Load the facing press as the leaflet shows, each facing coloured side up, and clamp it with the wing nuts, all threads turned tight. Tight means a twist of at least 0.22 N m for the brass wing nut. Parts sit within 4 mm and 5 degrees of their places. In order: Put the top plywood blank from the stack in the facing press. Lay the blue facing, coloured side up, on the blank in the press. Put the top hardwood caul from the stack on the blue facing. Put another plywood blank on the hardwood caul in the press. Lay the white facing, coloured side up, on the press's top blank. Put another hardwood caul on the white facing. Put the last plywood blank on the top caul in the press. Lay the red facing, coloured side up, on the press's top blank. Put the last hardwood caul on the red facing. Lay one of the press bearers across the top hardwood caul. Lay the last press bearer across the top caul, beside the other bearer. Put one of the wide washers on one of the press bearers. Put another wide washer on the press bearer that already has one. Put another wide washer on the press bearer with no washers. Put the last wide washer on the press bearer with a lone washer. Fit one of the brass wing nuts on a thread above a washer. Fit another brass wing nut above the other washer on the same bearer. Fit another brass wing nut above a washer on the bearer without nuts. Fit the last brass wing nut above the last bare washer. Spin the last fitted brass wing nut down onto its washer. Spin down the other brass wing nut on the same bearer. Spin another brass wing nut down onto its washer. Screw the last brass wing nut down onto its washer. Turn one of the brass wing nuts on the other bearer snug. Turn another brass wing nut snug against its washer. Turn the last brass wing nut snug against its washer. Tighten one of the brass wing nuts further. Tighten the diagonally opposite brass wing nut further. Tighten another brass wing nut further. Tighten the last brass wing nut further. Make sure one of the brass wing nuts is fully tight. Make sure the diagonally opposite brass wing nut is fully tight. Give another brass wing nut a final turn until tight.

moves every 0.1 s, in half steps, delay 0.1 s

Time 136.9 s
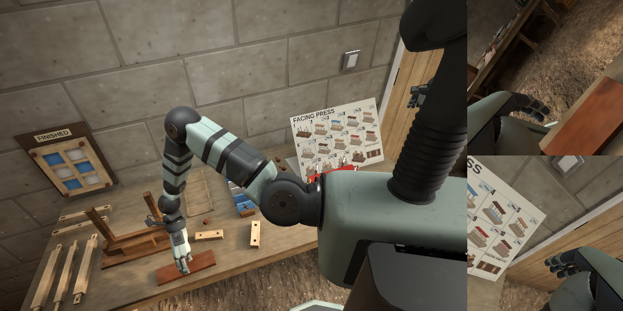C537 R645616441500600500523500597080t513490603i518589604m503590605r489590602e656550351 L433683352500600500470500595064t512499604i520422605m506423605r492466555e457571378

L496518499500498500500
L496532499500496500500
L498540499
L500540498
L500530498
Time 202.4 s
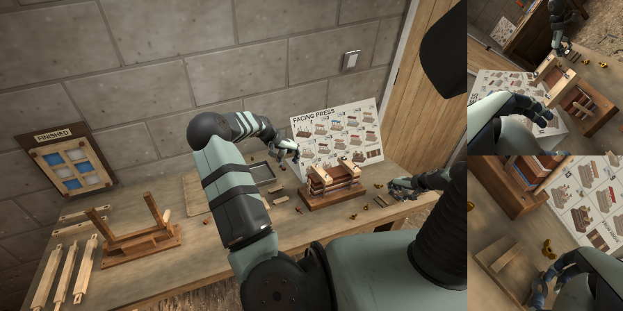C537 R637695413500600500472500596010t515523590i515555591m505536557r491534551e663592347 L529644419500600500406500465041t513488605i520434605m505434605r492466555e476564353

R496478499t500503499m500501499r500501498
R484468502
R468456504500502500500
R447434509500506500500
R429416513500508500500
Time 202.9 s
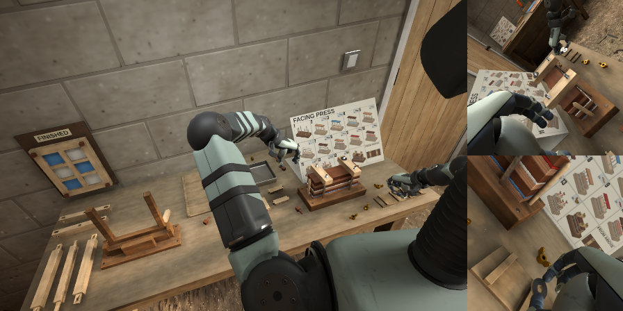C537 R634688413500600500473500596010t515523590i515555591m505537554r491535548e663588346 L529644419500600500406500465041t513488605i520434605m505434605r492466555e476564353

R417404516502510500500e465444517
R415400514500512500500e455442519
R413398515500514500500e442438524
R411402515500514500500e432436525
R413414515500512500500e428446526
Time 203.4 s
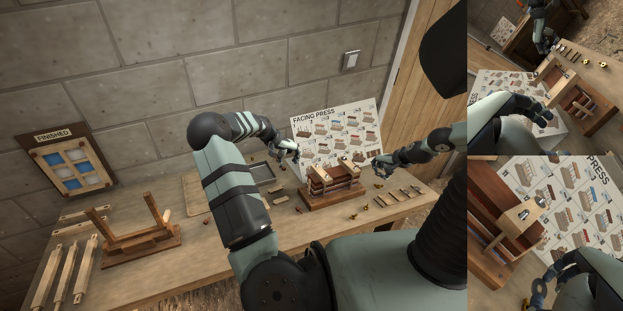C537 R613664418499600500483500599010t515523590i515555591m505537554r491535548e654573349 L529644419500600500406500465041t513488605i520434605m505434605r492466555e476564353

R419434513500510500500
R435468512
R455500509500502500500
R476524504
R492532500
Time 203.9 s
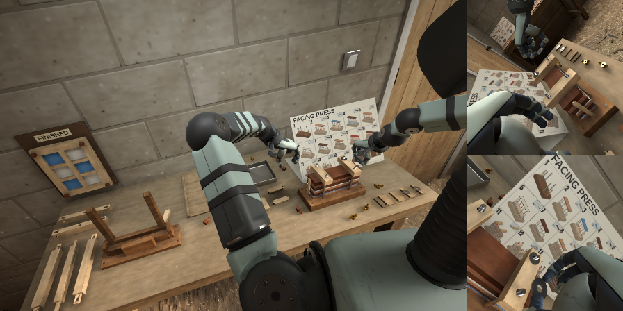C537 R594651422500600500490500599010t515523590i515555591m505537554r491535548e638564355 L528644419500600500406500465041t513488605i520434605m505434605r492466555e476564353

R500522498
R501508498
hold
hold
R503500495
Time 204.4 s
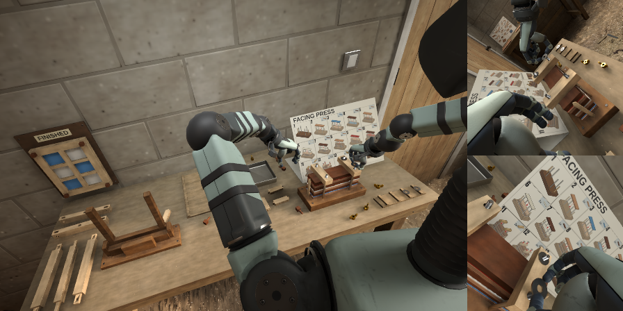C537 R593656422499600500490500600010t515523590i515555591m505537554r491535548e637566357 L529644419500600500406500465041t513488605i520434605m505434605r492466555e476564353

R507500494
R505498495
hold
R500502498
R500508500
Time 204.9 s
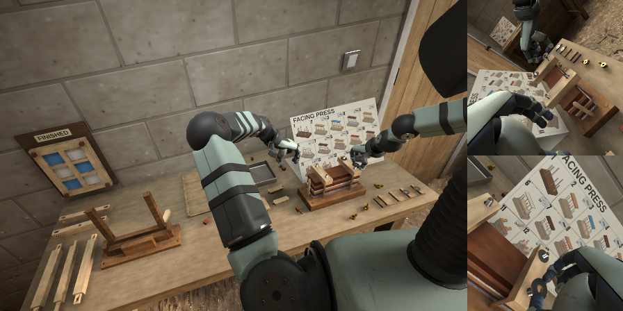C537 R594656421499600500490500599010t515523590i515555591m505537554r491535548e637566357 L529644419500600500406500465041t513488605i520434605m505434605r492466555e476564353

R502510500
R502508500
R502506500
R500508498
R500512498
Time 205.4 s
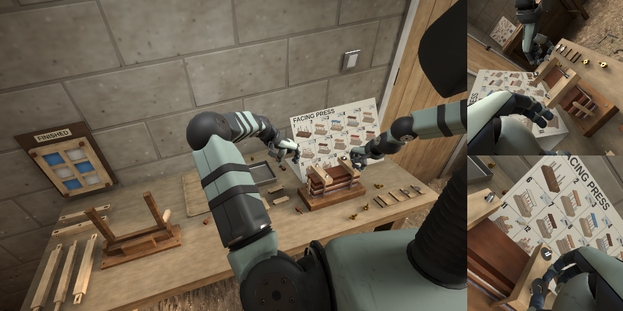C537 R594659422499600500490500599010t515523590i515555591m505537554r491535548e637567358 L529644419500600500406500465041t513488605i520434605m505434605r492466555e476564353

R500514498
R500508498
hold
hold
Rt500502499i500498499 L484498500500498500500
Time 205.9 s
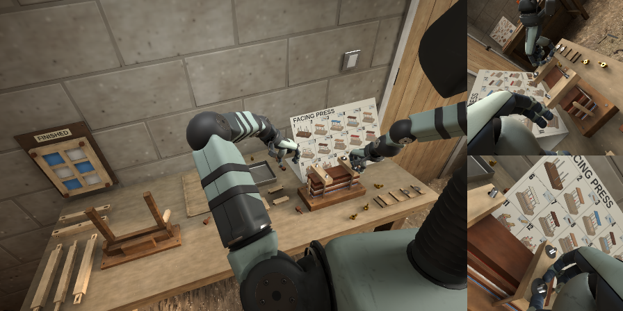C537 R594661422499600500490499599010t515523590i515555591m505537554r491535548e637569359 L529644419500600500406500465041t513488605i520434605m505434605r492466555e476564353

R500498498t500499500i500499500 L464498503500494500500
Ri500501500 L441498504502488500500
R499494496 L427500505502484500500
R499482496t500498500i500503500m500500501r500500501 L427498505500482500500
R505472497i499503500m500499504r500499504 L433498504500482500500
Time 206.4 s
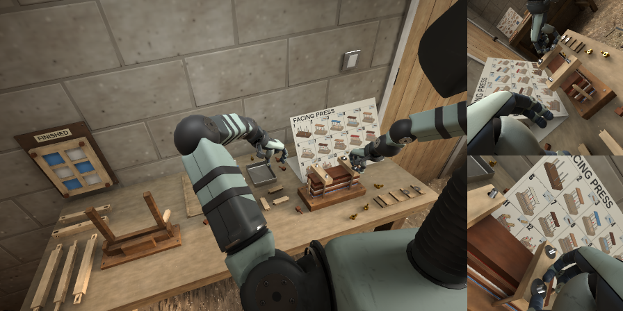C537 R594660422499600500490500599011t515522590i515555591m505537554r491535548e637568358 L516644420501600500410501456041t513488605i520434605m505434605r492466555e471564350

R522474497m500500505r500499505 L432498506500480502500
R542486494500498500500m500500505r500499505 L427498505500480502500
R568506492500496500500m500500504 L433498506500484500500
R588524491500494500500m500500503r500500502e569530469 L450498504500490500500e478514493
R602538490500490500500 L474498502
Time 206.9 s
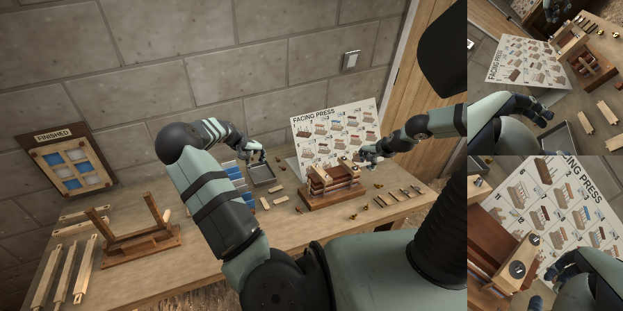C537 R605658421500600500488500599014t515521590i514558591m505537561r491533554e644567354 L497644422500600500418500443041t513488605i520434605m505434605r492466555e463564346

R611546490500488500500m500500501 L492498500
R611550490500486500500
R606554489500486500500
R600558488500488498500
R592558490500490498500
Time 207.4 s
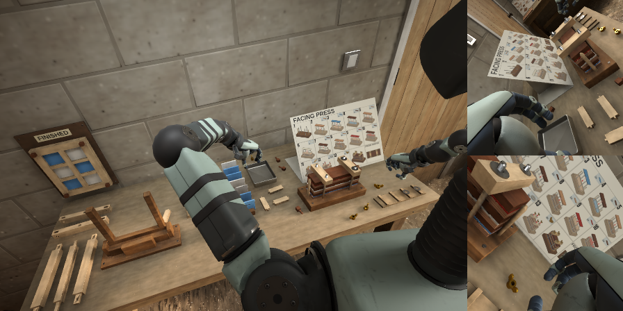C537 R633671418499600500477500597014t515521590i514558591m505537562r491534555e662578344 L495644422500600500419500442041t513488605i520434605m505434605r492466555e461565345

R574556492500494500500
R552554494500496500500
R526546496
R507536496
R500518498
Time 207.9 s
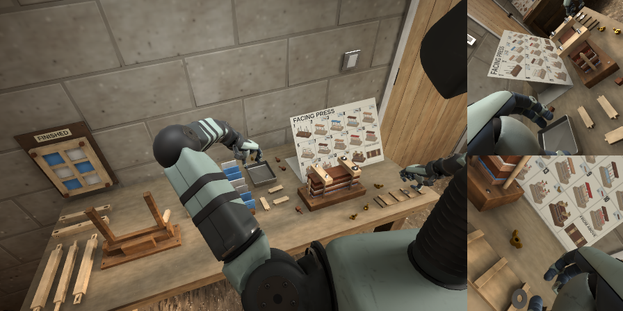C537 R648685417500600499472500596014t515521590i514558591m505537562r491534555e666588342 L496644422500600500419500442041t513488605i520434605m505434605r492466555e461565345

hold
hold
hold
hold
R501508496
R502520493e501520504
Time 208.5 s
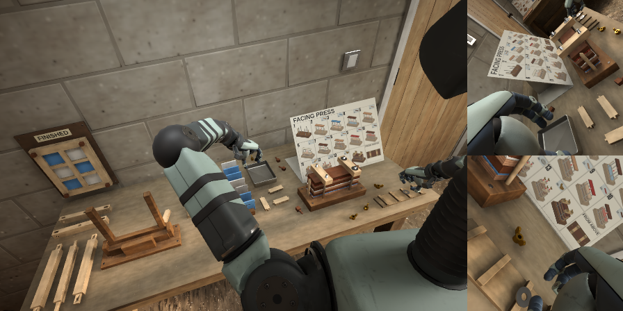C537 R648687417500600500472500596014t515521590i514558591m505537562r491534555e665589343 L495644422500600500419500442041t513488605i520434605m505434605r492466555e461565345

R502530493
R501532498
R500528498502500501500
R498518499
R498508499
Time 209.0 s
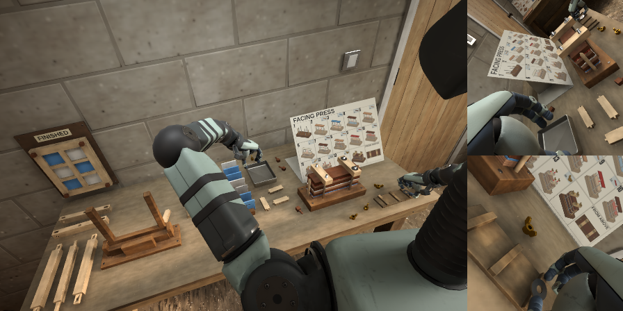C537 R649695417500600501472499596014t515521590i514558591m505537562r491534555e665594345 L495644422500600500419500442041t513488605i520434605m505434605r492466555e461565345

R499504496
Rt500500501i500501501
hold
Rt500501501i500499501
Rt500505501i500496501
Rt500505500
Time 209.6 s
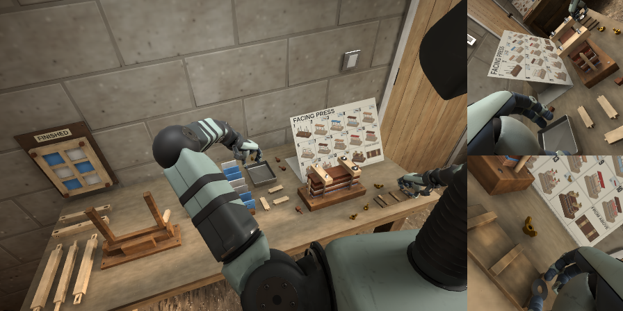C537 R649695417499600501472499596014t514521590i514558591m505537562r491534555e665595345 L495644422500600500419500442041t513488605i520434605m505434605r492466555e461565345

Ri500495500
Rt500499500i500499500
Rt500501499i500497499m500500499r500500499
Rt500503499m500500497r500500497
Ri500496499
Rm500500497
Ri501496499m500500497r500500498
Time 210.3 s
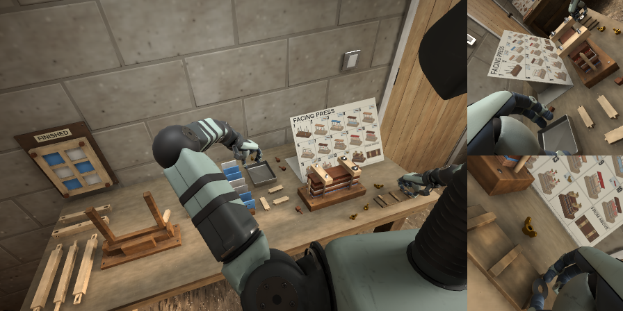C537 R648695417499600501472499596010t514523590i515555591m505537560r491534553e665595345 L495644422500600500419500442041t513488605i520434605m505434605r492466555e461565345

hold
hold
R501500496m500500497r500501498
R501494496
R501486496
R499478496t500504499i500496499m500501499r500501499
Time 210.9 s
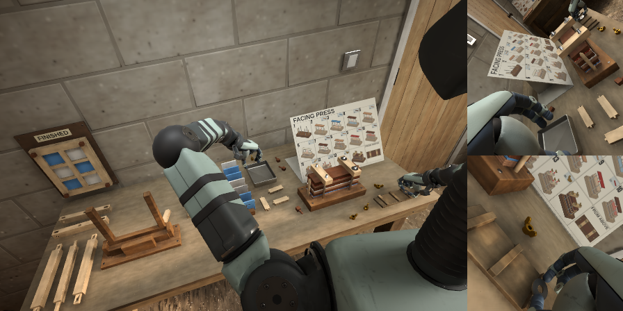C537 R649694417500600501472499596010t514523591i515555591m505537555r491535550e665595345 L495644422500600500419500442041t513488605i520434605m505434605r492466555e461565345

R497464497
R495448497
R487426499500500498500
R478406501500502498500
R464400503
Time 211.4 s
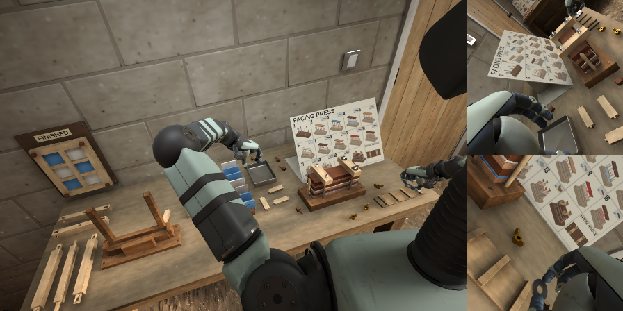C537 R648683417500600501472499596010t514523591i515554592m505538554r491535549e667588341 L496644422500600500419500442041t513488605i520434605m505434605r492466555e461565345

R449404502500504500500e489450490
R430412507500504500500e479454505
R414422510500506500500
R400438514500506500500 L500500498
R390452514500508500500
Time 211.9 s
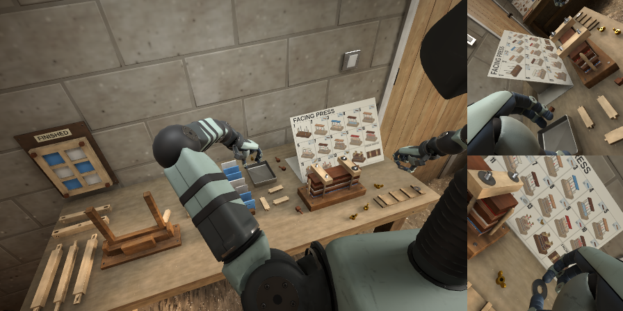C537 R632660419500600501476499597010t514523591i515554592m505538554r491535549e663574339 L496644422500600500419500442041t513488605i520434605m505434605r492466555e461565345

R382466514500508500500
R378476515500508500500
R377482517500508502500e411482559
R377488517500508502500e406492556
R378490515502508501500e399496551
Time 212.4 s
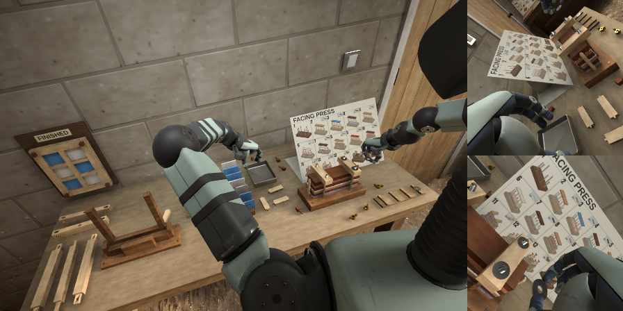C537 R602651423500600501483499599010t514523591i515554592m505538554r491535549e643564352 L495644422500600500419500442041t513488605i520434605m505434605r492466555e461565345

R378492515502506500500e394500546
R380496515500506500500
R388502515500504502500
R408510512t501504498r500500499
R434518508500502502500
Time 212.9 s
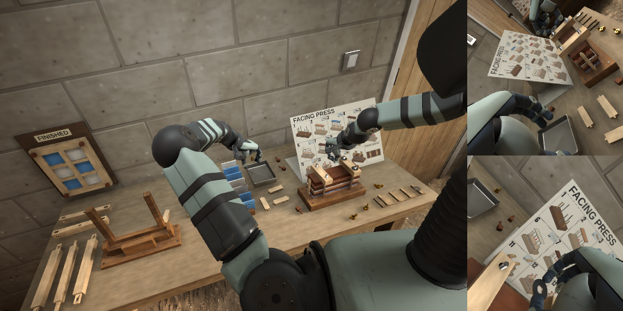C537 R569650428499600501489499599010t514523591i515554592m505538554r491535549e616564363 L495644422500600500419500442041t513488605i520434605m505434605r492466555e461565345

R466526504500502500500
R490528500
R502516500
R503506497
hold
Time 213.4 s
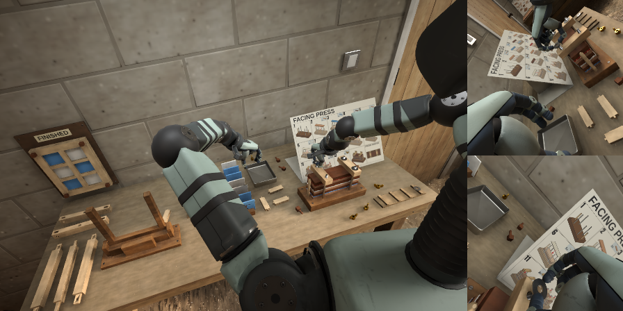C537 R560656430499600501490499599010t515523590i514555592m505538554r491535548e607569366 L495644422500600500419500442041t513488605i520434605m505434605r492466555e461565345

hold
hold
hold
R504498499
R506498499
hold
